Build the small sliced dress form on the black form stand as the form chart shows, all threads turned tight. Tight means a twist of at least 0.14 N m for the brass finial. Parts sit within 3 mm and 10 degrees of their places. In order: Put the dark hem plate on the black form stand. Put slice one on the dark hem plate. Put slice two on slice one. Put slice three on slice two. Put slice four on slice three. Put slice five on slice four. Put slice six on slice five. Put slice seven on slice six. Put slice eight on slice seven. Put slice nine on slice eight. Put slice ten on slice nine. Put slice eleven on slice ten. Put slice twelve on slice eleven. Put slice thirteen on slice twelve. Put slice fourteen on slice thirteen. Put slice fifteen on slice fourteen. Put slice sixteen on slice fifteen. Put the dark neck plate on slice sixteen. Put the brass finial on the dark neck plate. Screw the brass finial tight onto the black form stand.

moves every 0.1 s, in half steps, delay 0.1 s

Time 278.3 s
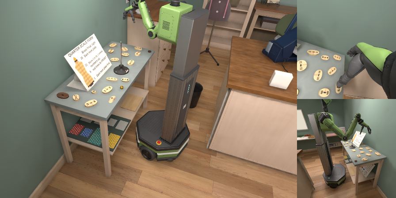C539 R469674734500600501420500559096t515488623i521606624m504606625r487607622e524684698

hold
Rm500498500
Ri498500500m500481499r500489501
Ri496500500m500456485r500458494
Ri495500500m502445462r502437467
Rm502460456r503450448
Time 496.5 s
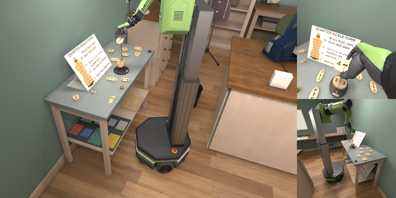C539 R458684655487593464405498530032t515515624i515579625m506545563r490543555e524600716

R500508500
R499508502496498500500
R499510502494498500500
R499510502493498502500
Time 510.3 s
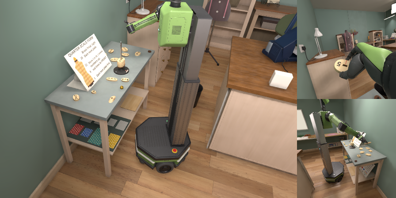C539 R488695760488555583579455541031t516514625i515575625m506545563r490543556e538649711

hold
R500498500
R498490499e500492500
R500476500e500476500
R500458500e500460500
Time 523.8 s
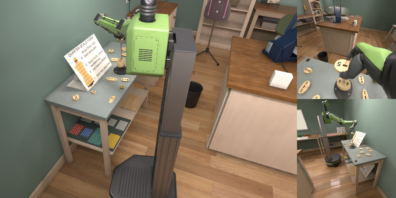C539 R458681654518587545595497468031t516514625i514575625m506545563r490543556e472633585

R502512501
R500512500
R500510500
R500508500502500501500
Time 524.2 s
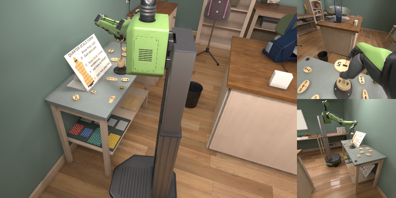C539 R459684654517588545595497469031t516514625i514575625m506545563r490543556e472634585

R500508500
R501508498
R501508498
R500508500499500502500
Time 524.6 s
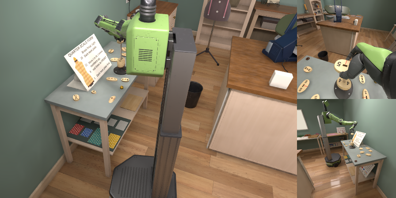C539 R459685654517587545595497469031t516514625i514575625m506545563r490543556e472634584

R500508500
R500510500
R501510498
R500510500
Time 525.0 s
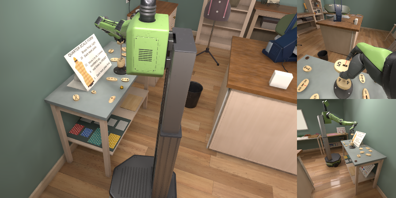C539 R459688654516588545595498469031t516514625i514575625m506545563r490543556e471634584

R500510500
R498510499501500503500
hold
R500502500500500500500
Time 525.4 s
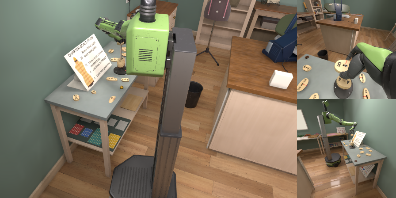C539 R459690654516588546595499469031t516514624i514575625m506545563r490543556e470635583

hold
hold
R500502500
R500512500e500512500
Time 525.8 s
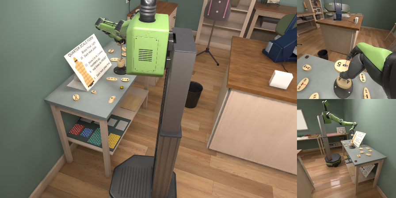C539 R459690654516588545595499469031t516514624i514575625m506545563r490543556e471635583

R500526500e500526500
R500538500e500540500
R499548502e500544500
R500558500e499548497
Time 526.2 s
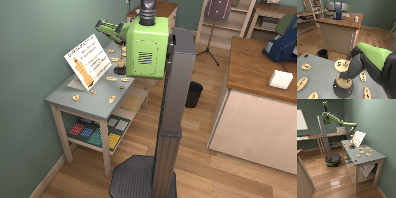C539 R459696654516588545595499469031t516514624i514575625m506545563r490543556e470642583

R500556500e499548497
R499548502e500546500
R499546502e500546500
R500546500e500546500
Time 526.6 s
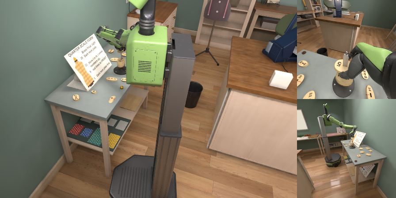C539 R459707654515588545595499470031t516514624i514575625m506545563r490543556e470652583

R500548500e500546500
R499548502e500546500
R499546502e500546500
R500546500t502512498e500546500
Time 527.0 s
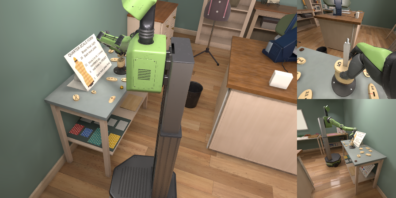C539 R459717654515588545595499470031t516514624i514575625m506545563r490543556e470662583

R500544500e502546501
R499534502e501542503
R499520502e501526503
hold
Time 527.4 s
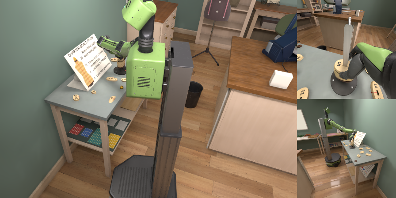C539 R459725654516588545595499469031t516514624i514575625m506545563r490543556e471670583

hold
hold
hold
Rt501510499i502490499
Rt500504500i500496500
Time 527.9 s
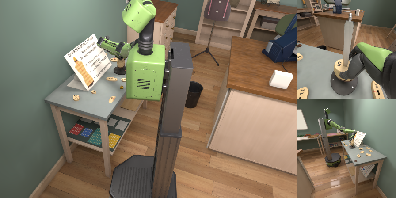C539 R459725654516588545595499469031t516514624i515576625m506545563r490543556e471670583

R500500500t500499500i500501500
R501496498t500498500i500502500
R495480490500502496500t500497500i500503500
R490462481498504495500t500496500i500504500
R481454478491508501500t500490500i500512500m500499505r500499504
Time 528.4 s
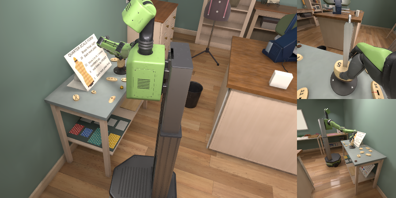C539 R458723653517588545595497469035t516512624i514579626m506545563r490543556e471670584

R469456481486510509500t499493500m500498507r500499505
R439462485491502518500i501507500m500498507r500499506
R413466486500490522500m500500506r500499505
R401466483506482524500m500501504r500499505
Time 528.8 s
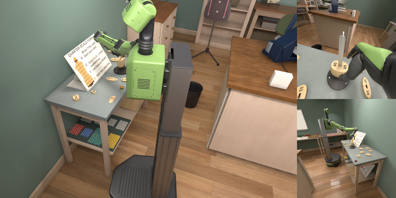C539 R449714649511591539594503466047t515504624i515589626m506543570r490541562e465666583

R400462482508480524500m500501503
R402458481508480524500
R405456478510480523500
R409454475510480523500
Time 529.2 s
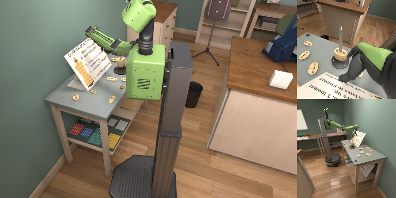C539 R428706645490589544596520480048t515504624i515590626m506544574r490541566e461666580

R410450472510480523500
R414446469512480524500
R417442466514478525500
R421440461514478525500
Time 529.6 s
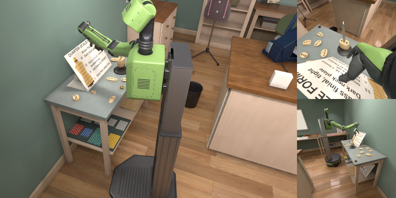C539 R409695639469582548593537496048t515504624i515590626m506544574r490541566e457667577

R425438456514478525500
R430436449514476525500
R436436445514476525500
R442436439517476524500
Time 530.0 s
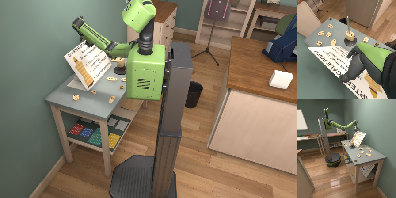C539 R393682630448570549584552515048t515504624i515590626m506544574r490541566e454669574

R450436435517476524500
R457440428517474524500
R465444424517474524500
R477448420517474522500
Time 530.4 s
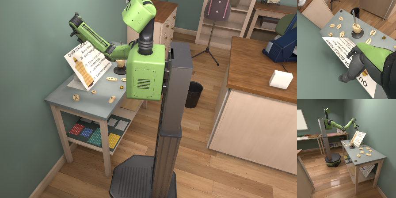C539 R383668616429554545570562536048t515504624i515590626m506544574r490541566e454673571

R488452416517472522500
R498458411517472522500
R508466409518472520500
R519474407519472518500
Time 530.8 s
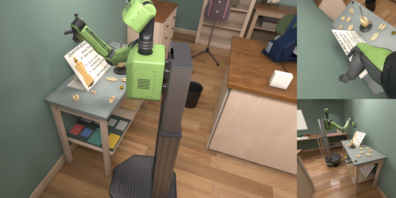C539 R381658598414536536551566556048t515504624i515590626m506544574r490541566e457680568

R530482406518472515500
R530490422515476512500
R527496442510482508500
R514500469505490504500
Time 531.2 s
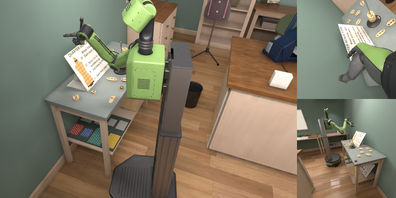C539 R386654580405523523532563571048t515504624i515590626m506544574r490541566e463687566

R504502489502496501500
hold
hold
hold
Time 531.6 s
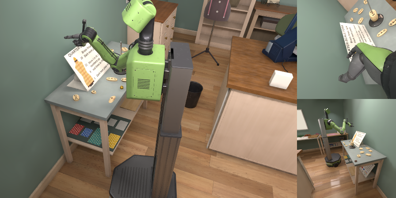C539 R388654578405522520530562573048t515504624i515590626m506544574r490541566e464687566

hold
R500504500
R500516500e500516500
R500532500e500532500
R500546500e502544501
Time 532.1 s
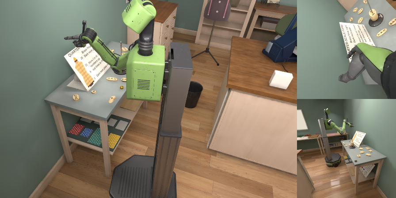C539 R388658578405522520530562573048t515504624i515590626m506544574r490541566e464691566

R498552499e506548500
R500550500e506548500
R500544500e502544501
R500542500e500542500
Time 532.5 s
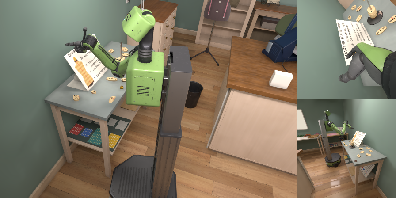C539 R387668578405522520530562573048t515504624i515590626m506544574r490541566e465700566

R500542500e500542500
R500536500e496540500
R501522498e489530500
hold
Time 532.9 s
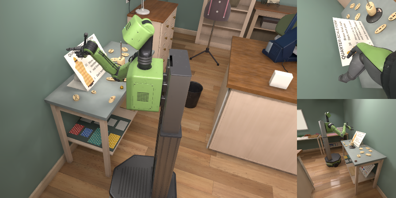C539 R387675578405522520530562573048t515504624i515590626m506544574r490541566e464708566

hold
R500500500
hold
hold
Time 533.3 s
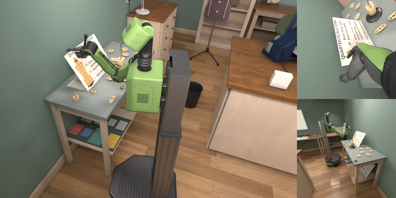C539 R387675578405522520530562573048t515504624i515590626m506544574r490541566e464708566

B500500501
B500500506
B500500514
B500500524
R499500497 B500500532
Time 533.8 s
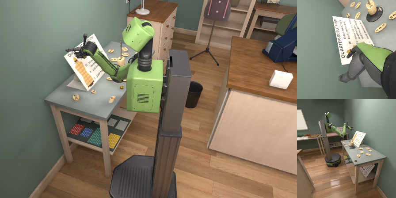C539 R385675575404522518528562573048t515504624i515590626m506544574r490541566e461708564

B500500540
R499500497 B500500547
B500500554
B500500560
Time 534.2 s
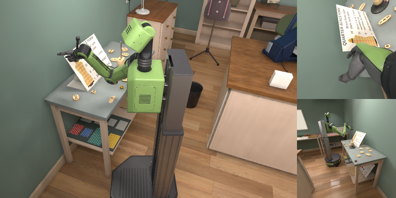C539 R373675558403522506519562576048t515504624i515590626m506544574r490541566e449708556

B500500566
R499500497 B500500571
B500500576
B500500580
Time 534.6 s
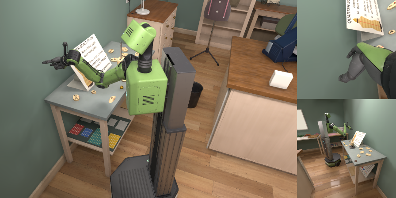C539 R359676528403522487504562578048t515504624i515590626m506544574r490541566e434709540

R501498498500500500500 B500500584
B500500585
R501500498 B500500587
B500500587
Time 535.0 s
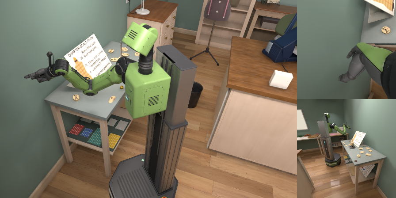C539 R350675488409522464485562577048t515504624i515590626m506544574r490541566e419708517

B500500588
B500500587
B500500586
B500500583
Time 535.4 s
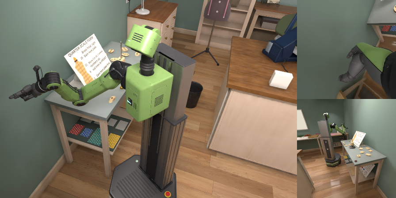C539 R351676446421522443466562571048t515504624i515590626m506544574r490541566e411709491

B500500579
B500500575
B500500570
B500500565
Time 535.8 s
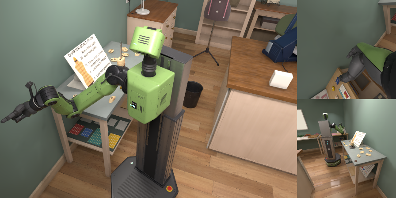C539 R361676409436522427451562561048t515504624i515590626m506544574r490541566e409709467

B500500559
B500500552
R499500502 B500500545
B500500537
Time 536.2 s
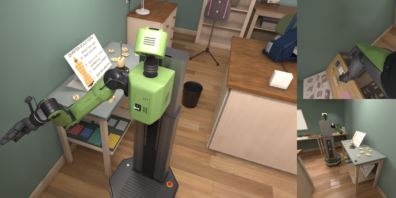C539 R374676384449522417442562553048t515504624i515590626m506544574r490541566e411709451

B500500530
B500500521
B500500513
R499498502500500500500 B499500506
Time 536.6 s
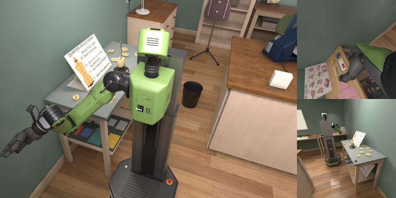C539 R381676373455522413438562548048t515504624i515590626m506544574r490541566e413708444

B494500501
B484500499
B472500499
B460500499
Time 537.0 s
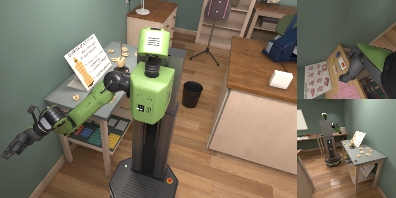C539 R382676376456523413438562548048t515504624i515590626m506544574r490541566e414708449

B451500500
B444500500
B437500500
B433500500
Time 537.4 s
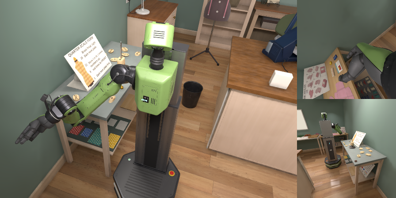C539 R389675396456522413438562548048t515504624i515590626m506544574r490541566e421708470

B430500500
B430500499
B431500499
B435500500
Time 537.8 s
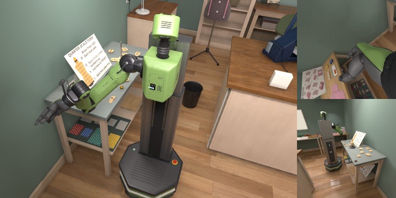C539 R398675424456522413438562548048t515504624i515590626m506544574r490541566e430708498

B440500500
B447500500
B456500500
R499502497 B466500500
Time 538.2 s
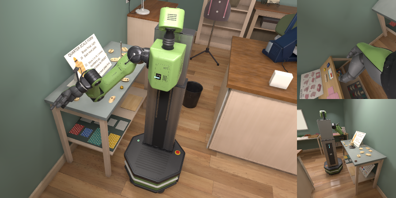C539 R406675447456522413438562548048t515504624i515590626m506544574r490541566e437708519

B477500500
B489500500
hold
hold
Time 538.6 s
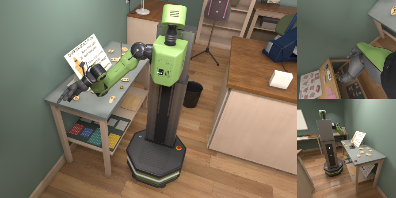C539 R408675455455522413438562548048t515504624i515590626m506544574r490541566e439708525

hold
hold
hold
hold
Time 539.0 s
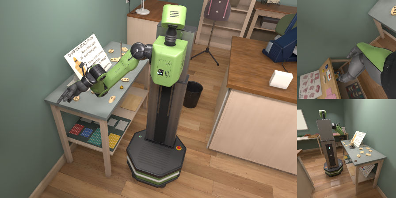C539 R408675454455522413438562548048t515504624i515590626m506544574r490541566e439708525

hold
B500500499
B500500495
B500500488
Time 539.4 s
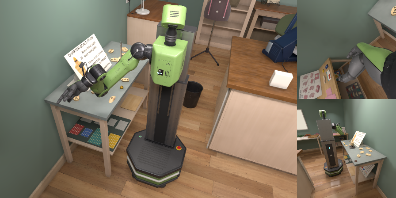C539 R408675454455522413438562548048t515504624i515590626m506544574r490541566e439708525

B500500478
R499500502500500500500 B500500470
B500500462
B500500455
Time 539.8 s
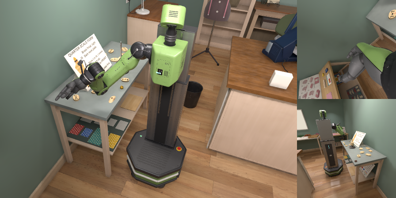C539 R401675464450522417441562552048t515504624i515590626m506544574r490541566e437708534

B500500448
R499500502 B500500442
B500500436
B500500430
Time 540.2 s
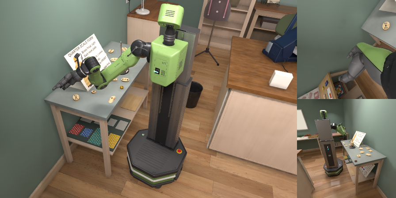C539 R389675487437522425450562561048t515504624i515590626m506544574r490541566e436708552

R502500501500500500500 B500500426
B500500422
B500500418
R499498502 B500500415
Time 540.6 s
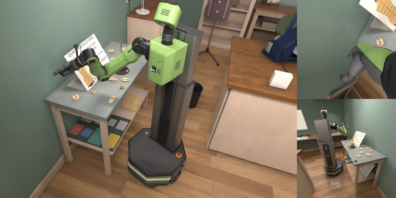C539 R379676522423522441464562570048t515504624i515590626m506544574r490541566e438708576

B500500413
B500500412
B500500412
B500500412
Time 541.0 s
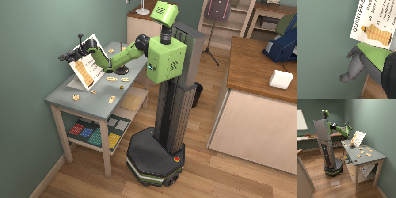C539 R377675564410522462483562577048t515504624i515590626m506544574r490541566e447708602

B500500414
B500500416
B500500419
B500500422
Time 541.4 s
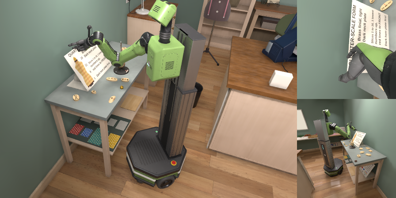C539 R385675605404522485502562579048t515504624i515590626m506544574r490541566e462708624

B500500428
B500500432
R501500498 B500500438
B500500444
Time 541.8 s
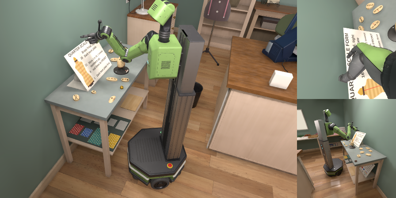C539 R399675637403522505518562577048t515504624i515590626m506544574r490541566e478708639

B500500451
B500500459
R498500499 B500500466
B500500474
